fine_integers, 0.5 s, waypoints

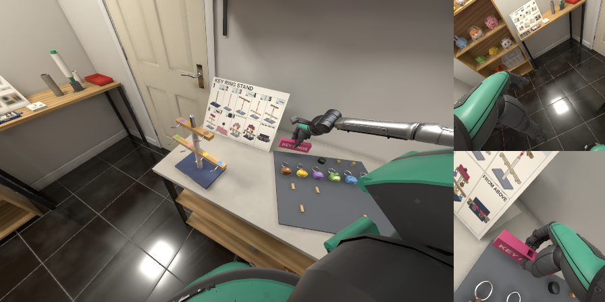R 436 -565 898, 2 6 -100, 82 -57 -2, 16, tips 15 31 124, 23 63 125, 6 62 125, -9 40 59, -21 40 54. L 252 463 1276, 11 -17 -98, -82 -57 1, 96, tips 15 12 123, 21 -106 124, 4 -106 125, -13 -107 122, -28 -104 102. Base. Head -25 43. Camera 98 -35 1378, 63 -31 -71, -42 -91 2
43628,-56524,89799,-27477,-14327,-702,1619,1490,3131,12435,2297,6287,12503,567,6211,12550,-949,4003,5946,-2087,3975,5374,25202,46255,127644,26861,-14031,2678,9600,1503,1201,12308,2110,-10566,12424,396,-10620,12530,-1255,-10690,12154,-2814,-10439,10221,0,0,0,-4353,7477

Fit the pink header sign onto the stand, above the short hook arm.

51471,-46034,95271,-26488,-13072,-2065,117,1744,5936,11331,2138,4987,12039,538,4751,11867,-998,4138,5676,-2106,4077,5143,25257,46281,127632,26857,-14029,2675,9600,1502,1200,12308,2110,-10566,12423,396,-10620,12530,-1255,-10690,12154,-2814,-10439,10221,4,1,-2,-4362,7453
